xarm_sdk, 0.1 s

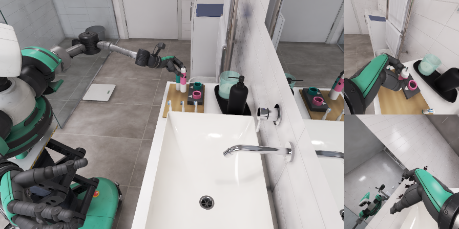R 502 -379 453, 96 26 1, 26 -94 22, 96, tips 15 -12 123, 21 106 124, 4 106 125, -13 107 122, -28 104 102. L 620 423 154, 73 -13 -67, -18 -98 0, 20, tips 15 -27 124, 24 -61 126, 7 -62 125, -10 -41 57, -22 -41 52. Base. Camera 690 -557 791, -10 72 -68, 99 10 -4
right.set_servo_cartesian([502.4, -378.6, 452.8, 86.9, -77.1, 108.4])
right.set_gripper_position(850)
right.move_thumb(14.9, -12.0, 123.1)
right.move_index(21.1, 105.6, 124.2)
right.move_middle(3.9, 106.3, 125.3)
right.move_ring(-12.6, 106.7, 121.6)
right.move_little(-28.1, 104.4, 102.2)
left.set_servo_cartesian([620.0, 422.9, 154.0, -180.0, -47.6, -10.4])
left.set_gripper_position(174)
left.move_thumb(14.9, -27.0, 124.4)
left.move_index(23.8, -61.3, 125.7)
left.move_middle(6.8, -62.1, 124.9)
left.move_ring(-10.2, -41.3, 56.8)
left.move_little(-21.7, -41.2, 51.6)
base.move(0.0, 0.0, 0.0)

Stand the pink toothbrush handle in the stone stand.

right.set_servo_cartesian([502.5, -378.6, 452.7, 86.9, -77.1, 108.3])
left.set_servo_cartesian([632.5, 420.6, 158.6, -180.0, -47.6, -20.4])
left.set_gripper_position(45)
left.move_thumb(18.4, -51.0, 116.4)
left.move_index(21.4, -47.4, 120.8)
left.move_middle(6.0, -51.1, 120.2)
left.move_ring(-10.2, -43.3, 55.8)
left.move_little(-21.7, -42.2, 50.6)
base.move(0.0, 0.1, 0.0)
